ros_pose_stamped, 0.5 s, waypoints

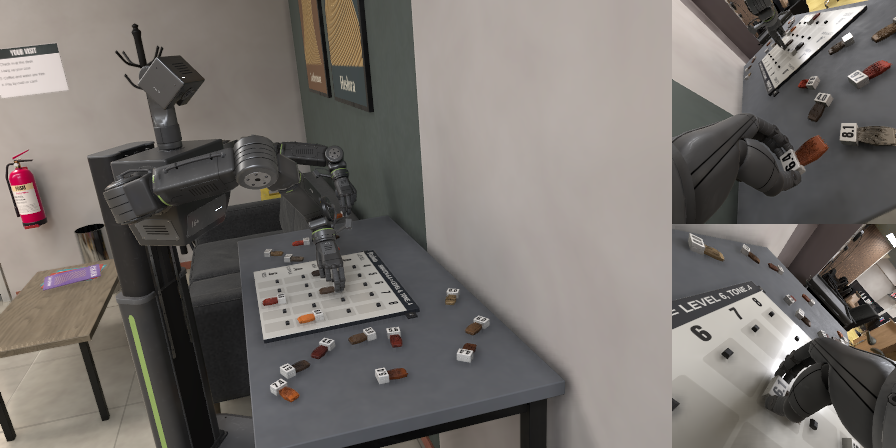R 468 13 17, 0 0 -100, 51 -86 0, 22, tips 14 19 104, 19 54 105, 5 53 105, -9 36 47, -18 35 42. L 326 528 51, 0 0 -100, -58 82 0, 22, tips 13 -22 104, 20 -56 105, 5 -56 105, -8 -34 48, -18 -35 43. Base. Camera 930 -1168 602, -34 89 -31, 94 32 -11
right_pose: {position: {x: 0.4677, y: 0.0128, z: 0.0170}, orientation: {x: -0.965, y: -0.263, z: 0.001, w: 0.000}}
right_gripper: {position: 0.0220}
right_thumb: {thumb_x: 0.0140, thumb_y: 0.0192, thumb_z: 0.1042}
right_index: {index_x: 0.0190, index_y: 0.0542, index_z: 0.1053}
right_middle: {middle_x: 0.0053, middle_y: 0.0534, middle_z: 0.1051}
right_ring: {ring_x: -0.0085, ring_y: 0.0358, ring_z: 0.0471}
right_little: {little_x: -0.0184, little_y: 0.0353, little_z: 0.0424}
left_pose: {position: {x: 0.3259, y: 0.5276, z: 0.0506}, orientation: {x: -0.304, y: 0.953, z: 0.001, w: 0.000}}
left_gripper: {position: 0.0221}
left_thumb: {thumb_x: 0.0128, thumb_y: -0.0216, thumb_z: 0.1042}
left_index: {index_x: 0.0202, index_y: -0.0563, index_z: 0.1052}
left_middle: {middle_x: 0.0052, middle_y: -0.0564, middle_z: 0.1048}
left_ring: {ring_x: -0.0084, ring_y: -0.0344, ring_z: 0.0485}
left_little: {little_x: -0.0183, little_y: -0.0346, little_z: 0.0433}
base: {forward: 0.0000, left: 0.0000, turn_left: 0.000}

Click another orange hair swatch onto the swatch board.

right_pose: {position: {x: 0.4670, y: 0.0134, z: 0.0213}, orientation: {x: -0.964, y: -0.264, z: 0.001, w: 0.001}}
right_gripper: {position: 0.0283}
right_thumb: {thumb_x: 0.0144, thumb_y: 0.0157, thumb_z: 0.1039}
right_index: {index_x: 0.0192, index_y: 0.0580, index_z: 0.1053}
right_middle: {middle_x: 0.0055, middle_y: 0.0571, middle_z: 0.1052}
right_ring: {ring_x: -0.0090, ring_y: 0.0353, ring_z: 0.0467}
right_little: {little_x: -0.0181, little_y: 0.0353, little_z: 0.0423}
left_pose: {position: {x: 0.3363, y: 0.4506, z: 0.0498}, orientation: {x: -0.300, y: 0.954, z: 0.001, w: 0.000}}
left_gripper: {position: 0.0071}
left_thumb: {thumb_x: 0.0143, thumb_y: -0.0450, thumb_z: 0.0962}
left_index: {index_x: 0.0181, index_y: -0.0437, index_z: 0.1012}
left_middle: {middle_x: 0.0050, middle_y: -0.0449, middle_z: 0.0999}
left_ring: {ring_x: -0.0084, ring_y: -0.0358, ring_z: 0.0464}
left_little: {little_x: -0.0180, little_y: -0.0347, little_z: 0.0431}
base: {forward: 0.0000, left: -0.0001, turn_left: 0.000}
